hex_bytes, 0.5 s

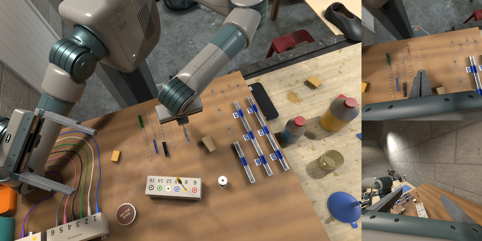R -298 472 159, 91 29 -30, -39 32 -86, 128. L -105 717 376, -10 96 27, 96 2 28, 2. Camera 800, -13 88 45, 99 15 0

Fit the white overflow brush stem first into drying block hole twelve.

8008008008008008000006296E95D28AE40F9BFFFF
